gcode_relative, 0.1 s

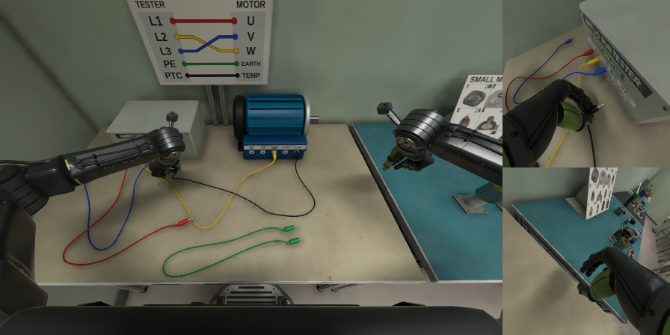R 455 -438 142, 7 2 -100, 30 -95 0, 21, tips 15 29 124, 24 65 125, 7 65 125, -10 40 66, -22 39 60. L 509 280 62, 31 -17 -94, 1 -98 18, 8, tips 14 -34 124, 23 -57 125, 6 -57 125, -10 -43 56, -22 -41 51. Base. Head 0 52. Camera 98 0 585, 62 0 -79, 0 -100 0

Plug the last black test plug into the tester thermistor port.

T1 G91 G1 X0.4 Y-0.2 Z-0.2 A0.0 B0.0 C0.0 S21.0
T2 G91 G1 X9.5 Y0.8 Z-0.5 A0.1 B3.7 C-0.8 S0.0
